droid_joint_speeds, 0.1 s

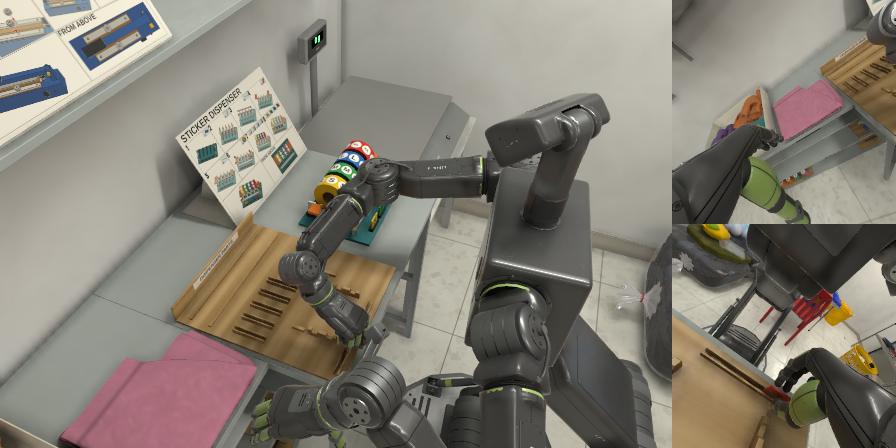R joints 83 -9 -93 68 121 -91 -100, 329 125 823, 0 0 -100, -100 7 0, 15, tips 15 32 124, 24 61 125, 6 62 125, -10 40 66, -21 39 59. L joints 138 106 -97 125 -90 95 -161, 311 440 1020, -1 0 -100, -100 0 1, 96, tips 15 12 123, 21 -106 124, 4 -106 125, -13 -107 122, -28 -104 102. Torso joints 325. Base. Camera 147 783 1792, 23 -70 -68, -95 -31 0

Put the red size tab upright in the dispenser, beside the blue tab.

[0.00, 0.00, 0.00, 0.00, 0.00, 0.00, 0.00, 0.93, 0.000, 0.000, 0.000, 0.000, 0.000, 0.000, 0.000, -0.009, 0.001, 0.000, 0.000, 0.000, 0.000, 0.000, 0.000, 0.00, 0.00, 0.00, 0.00, 0.00, 0.00, 0.00, 0.00, 0.000, 0.000, 0.000, 0.000, 0.000, 0.000, 0.000, 0.000, 0.000, 0.000, 0.000, 0.000, 0.000, 0.000, 0.000, 0.000, 0.000, 0.000, 0.00]
